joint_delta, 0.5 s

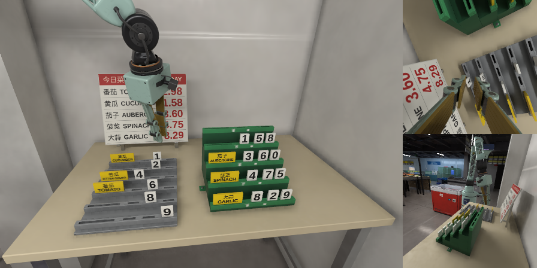R joints -27 31 102 22 38 40, 715 443 161, 6 29 -96, -48 -83 -28, 22. Torso joints 24. Base. Camera 783 -219 456, 11 90 -41, 99 -12 1

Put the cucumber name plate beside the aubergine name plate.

R400489548328484545500 B500500500
